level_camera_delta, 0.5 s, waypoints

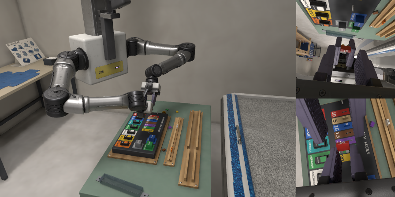R -20 556 983, 24 70 68, 95 -5 -29, 18. L -9 525 1026, -17 72 -67, 96 -5 -29, 36. Base. Camera 705, -1 44 90, 100 2 0

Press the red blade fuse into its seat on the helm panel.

R500500500500500500482 L496514486500500500500
